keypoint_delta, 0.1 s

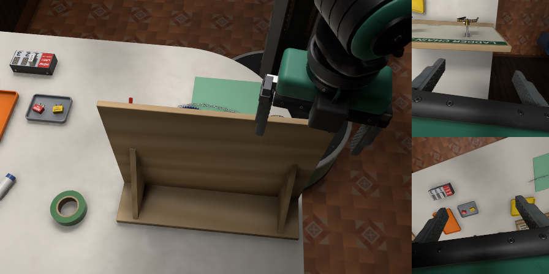R -204 442 613, 0 100 0, 97 0 -23, 110. L 139 430 265, 0 100 0, 97 0 -23, 110. Camera 713, 2 86 52, 100 -2 0

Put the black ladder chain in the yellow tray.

R500500500 L500500500461500509539500491
